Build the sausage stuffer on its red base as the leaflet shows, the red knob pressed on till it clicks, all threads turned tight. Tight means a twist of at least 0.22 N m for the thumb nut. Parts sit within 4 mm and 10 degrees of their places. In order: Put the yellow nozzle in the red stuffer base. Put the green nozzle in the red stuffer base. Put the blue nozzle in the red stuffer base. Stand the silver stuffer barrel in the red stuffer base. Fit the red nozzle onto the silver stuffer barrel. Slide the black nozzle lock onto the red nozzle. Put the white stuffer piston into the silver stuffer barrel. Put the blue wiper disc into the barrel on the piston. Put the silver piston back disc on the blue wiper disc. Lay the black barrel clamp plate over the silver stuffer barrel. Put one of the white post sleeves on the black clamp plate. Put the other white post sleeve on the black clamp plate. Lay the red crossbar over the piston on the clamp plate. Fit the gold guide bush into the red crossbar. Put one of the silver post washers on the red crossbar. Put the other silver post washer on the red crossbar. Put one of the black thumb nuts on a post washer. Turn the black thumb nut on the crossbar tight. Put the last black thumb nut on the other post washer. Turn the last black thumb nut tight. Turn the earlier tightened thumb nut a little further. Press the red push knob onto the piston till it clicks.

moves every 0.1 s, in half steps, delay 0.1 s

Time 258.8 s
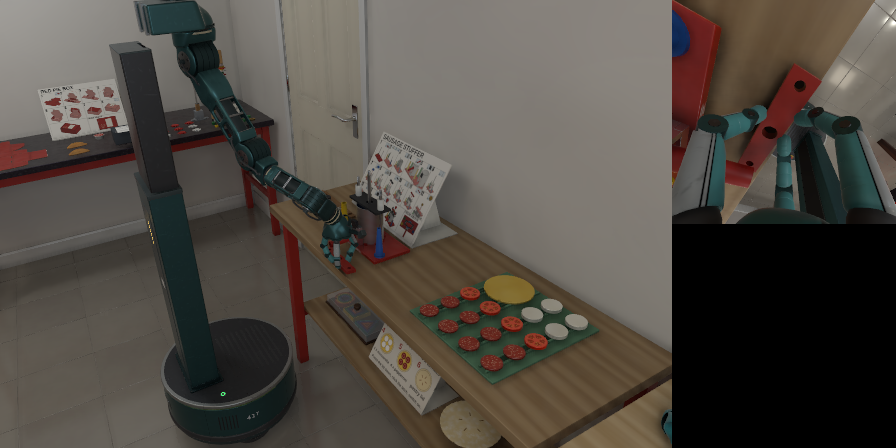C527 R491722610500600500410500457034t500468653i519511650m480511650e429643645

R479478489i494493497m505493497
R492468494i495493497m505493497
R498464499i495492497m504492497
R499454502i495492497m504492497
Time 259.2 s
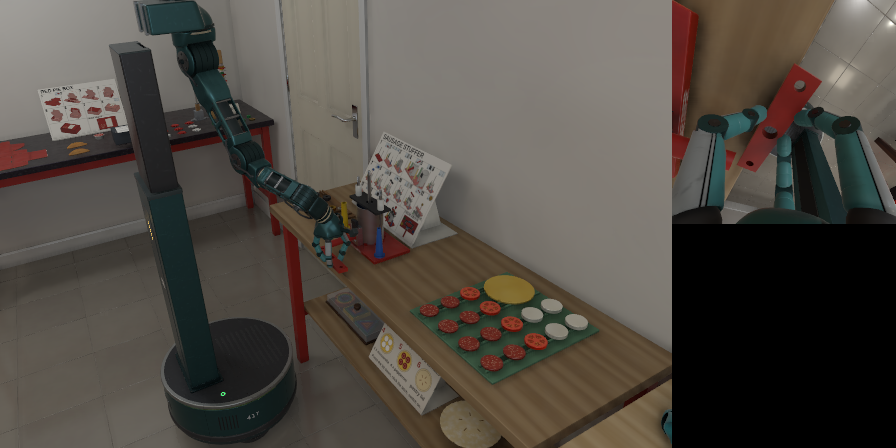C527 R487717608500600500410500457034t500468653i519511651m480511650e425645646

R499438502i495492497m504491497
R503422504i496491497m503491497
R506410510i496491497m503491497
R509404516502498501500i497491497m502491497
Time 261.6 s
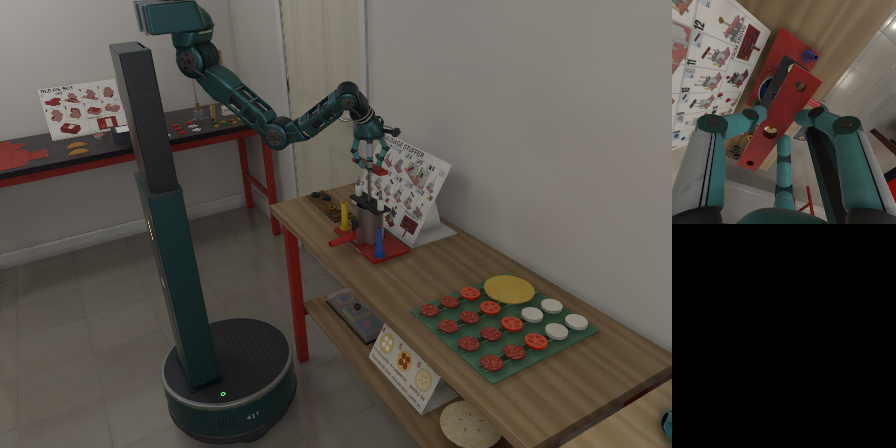C527 R522655642500600500411500454035t500469653i520511650m480512651e452629655

Ri498490498m502490498
Ri499490498m502490498
Ri498490498m502490498
Ri498490498m502490497
Ri498490498m502490497
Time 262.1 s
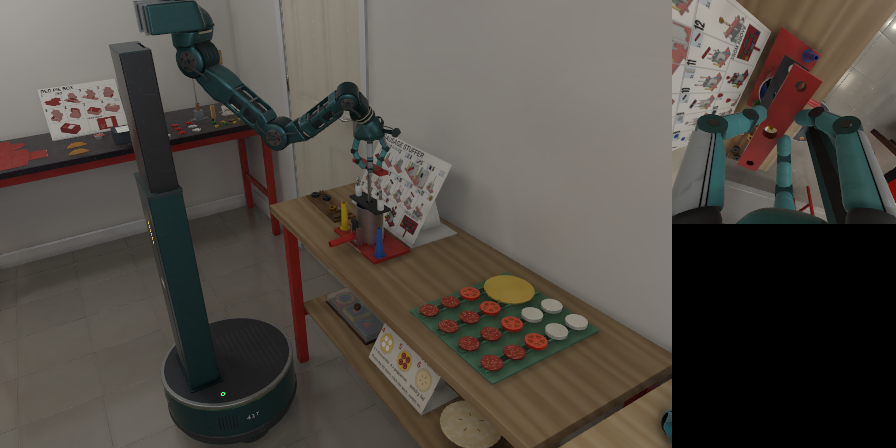C527 R522655642500600500411500454035t500469653i520512651m480512651e452629655

Ri498490498m502490497
Ri498490498m502490498
Ri498490498m502490498
Ri498490498m502490498
Ri498490497m502490497
R498496499i498490497m502490497
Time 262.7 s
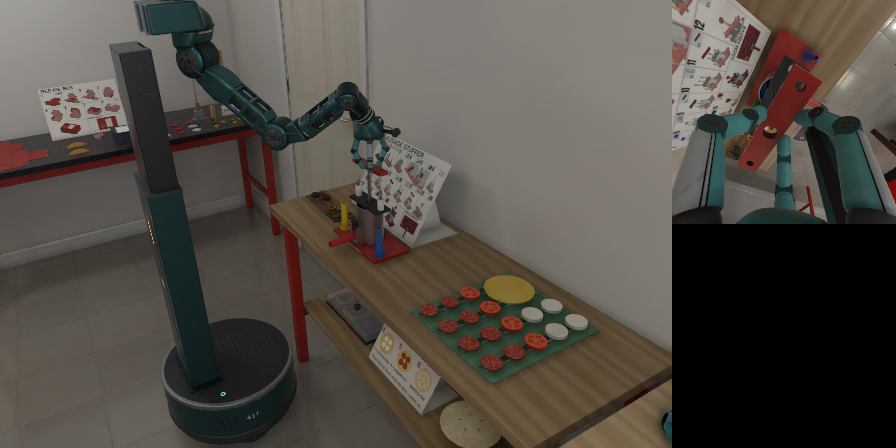C527 R522655642500600500411500454035t500469653i520511651m480512651e452629655

Ri498490497m502490497
Ri499490498m502490498
Ri499490498m502490498
Ri498490498m502490498
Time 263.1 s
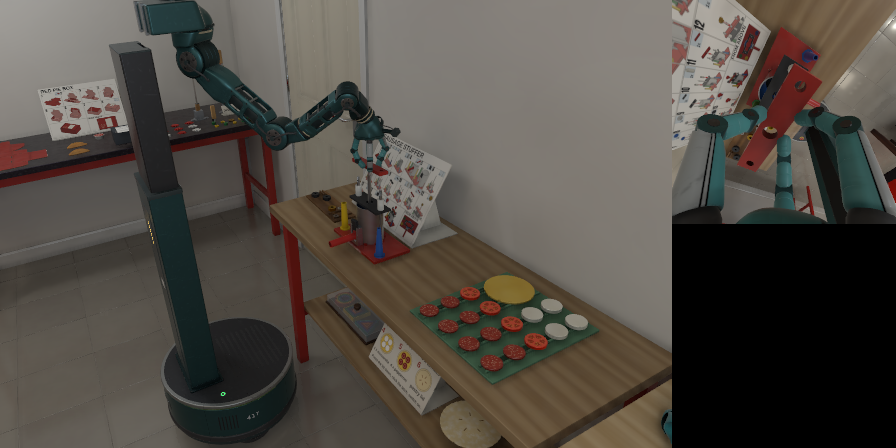C527 R522655642500600500411500454035t500469653i520511650m480512651e452629655

R500500500i498490498m502490497
R498502499501500498500i498490498m502490497
R496504498504500497500i498490498m502490497
R495506497505500496500i498490498m502490498
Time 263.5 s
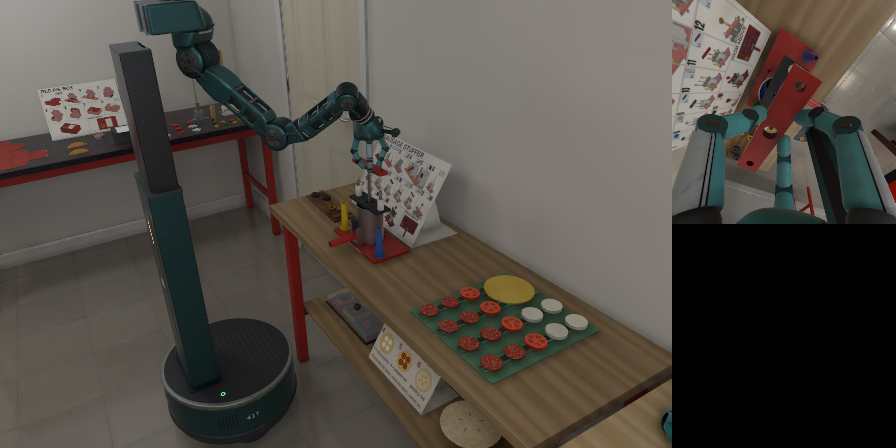C527 R521656641501600502411502454035t500469653i520511651m480512650e452630655

R495506497505500496500i498490498m502490498
R496506498i498490498m502490498
R500508500i498490498m502490498
R501512503i498490498m502490498
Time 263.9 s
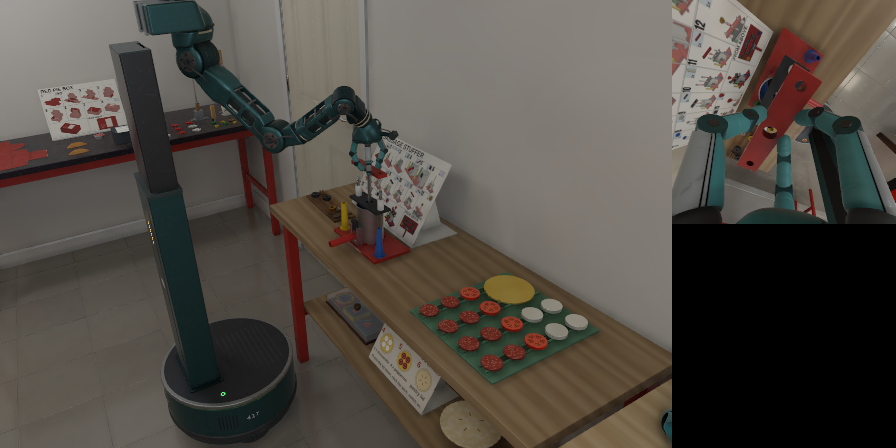C527 R521658641503600503411504454035t500469653i520511651m480512651e450631654

R499512502i498490497m502490497
R500510500i498490497m502490497
R500508500i498490497m502490497
R500510500i499490498m502490498
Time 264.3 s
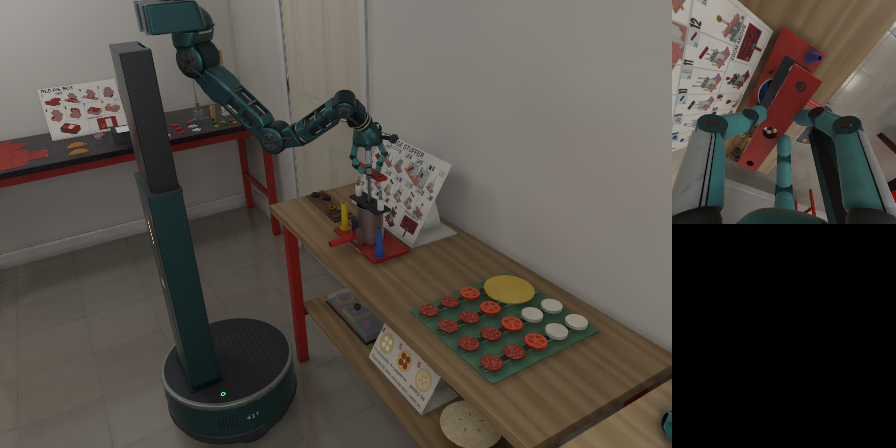C527 R521660641503600503411504454035t500469653i520511650m480512651e449632654

R500510500i499490498m502490498
R500510500i499490498m502490498
R499510502i498490498m502490497
R497510501i498490498m502490497
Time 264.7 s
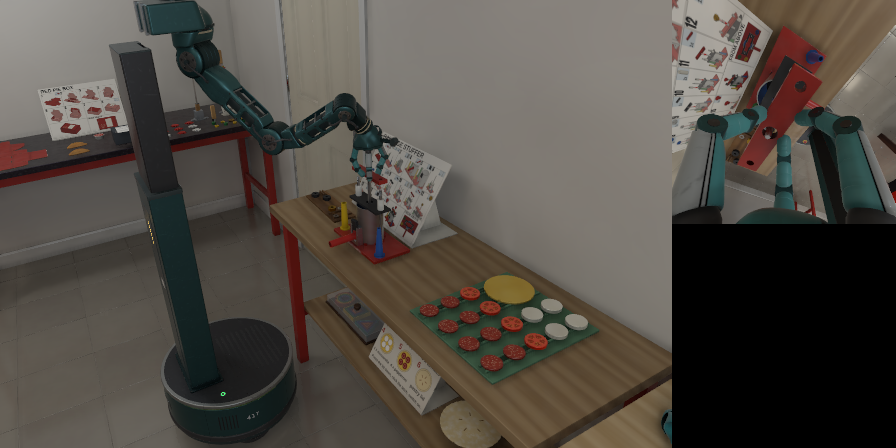C527 R521663641503600503411504454035t500469653i520511650m480512651e449633655

R498510499i498490498m502490497
R500510500i498490498m502490498
R500510500i498490498m502490498
R500510500i498490498m502490498
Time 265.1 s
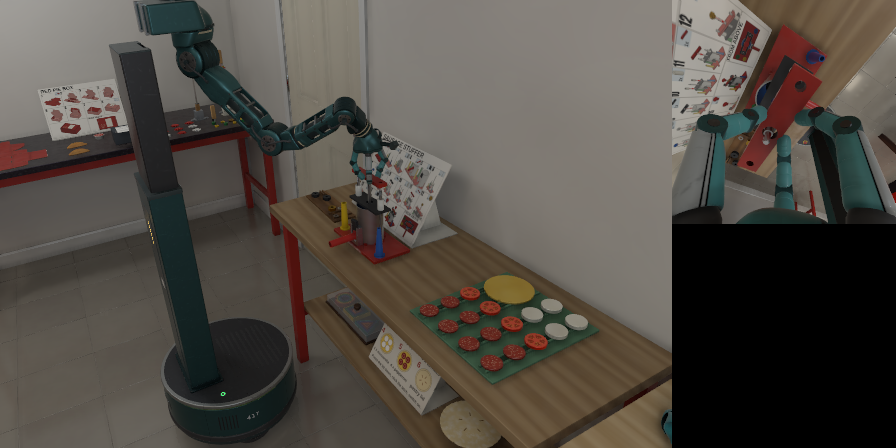C527 R521666641503600503411504454035t500469653i520511651m480512651e448634655

R500510500i498490498m502490498
R499508502i498490498m502490498
R499508502i498490497m502490497
R500510500i498490498m502490497
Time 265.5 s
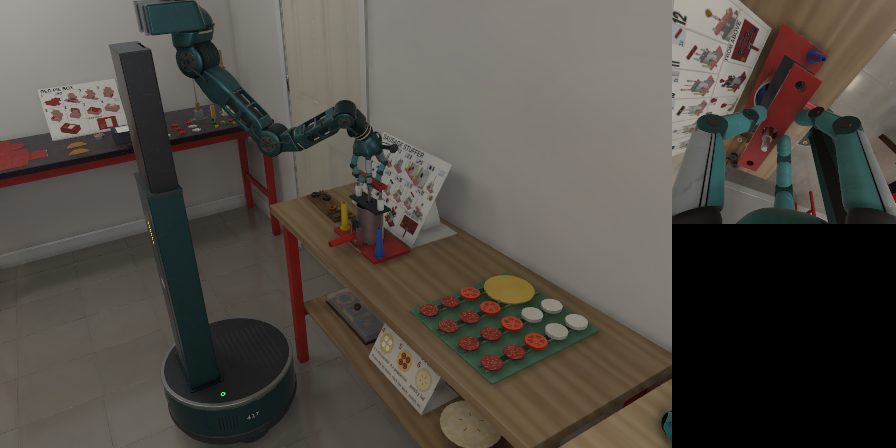C527 R521667641503600503411504454035t500469653i520511651m480512651e447635655

R500510500i498490498m502490497
R498510499i499490498m502490498
R498510499i498490498m502490498
R500510500i498490498m502490498
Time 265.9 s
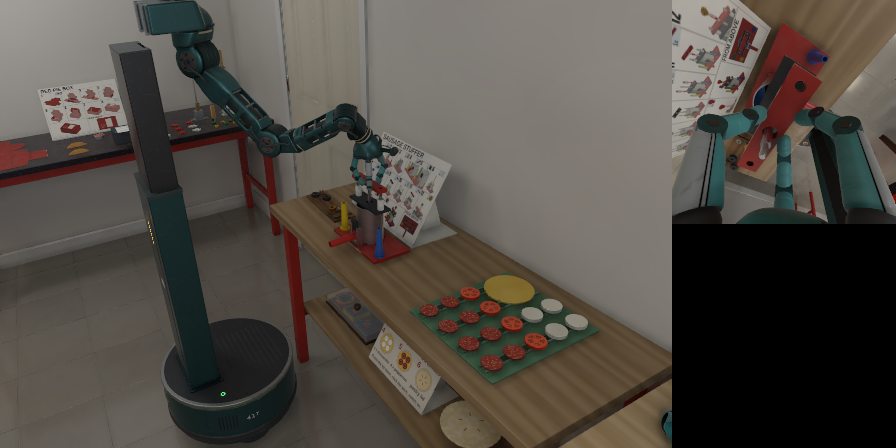C527 R521670641503600503411504454035t500469653i520512651m480512651e446635656

R500510500i498490497m502490497
R500510500i498490497m502490497
R500510500i498490497m502490497
R499508502i499490498m502490498
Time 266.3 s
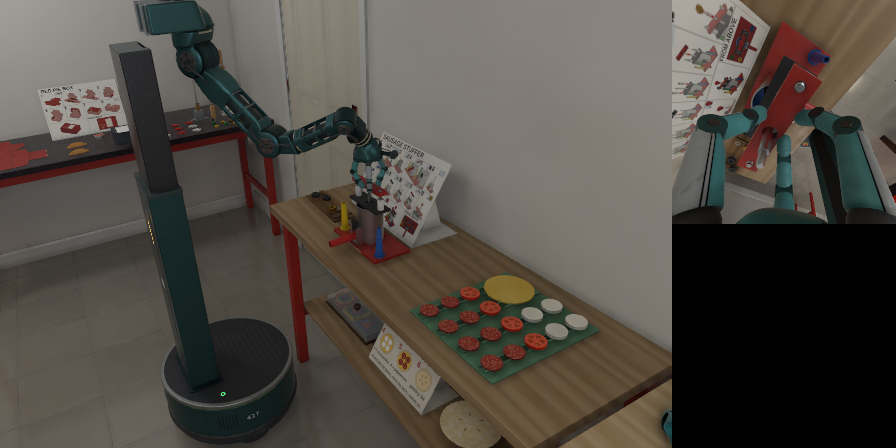C527 R521673641503600503411504454035t500469653i520511650m480512650e446636656

R499504502i499490498m502490498
Ri498490498m502490498
R500500500i498490498m502490497
Ri498490498m502490497
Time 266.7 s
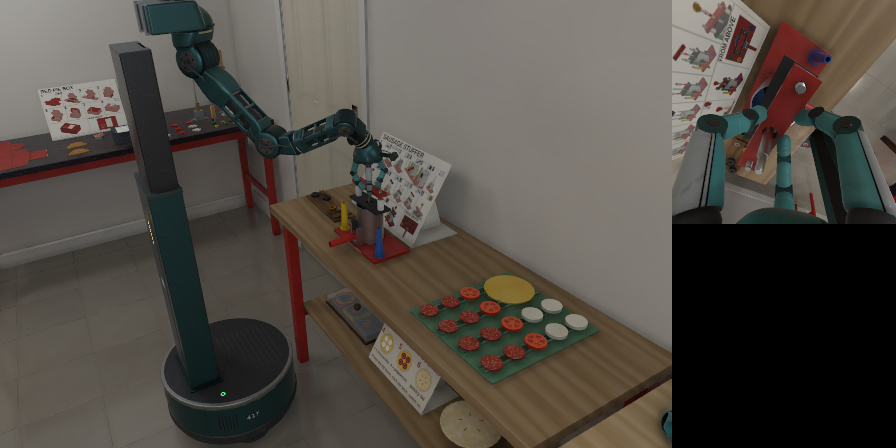C527 R521674641503600503411504454035t500469653i520511651m480512651e446636656

R498500499i498490498m502490497
Ri498490498m502490498
R501498498i498490498m502490498
Ri498490498m502490498
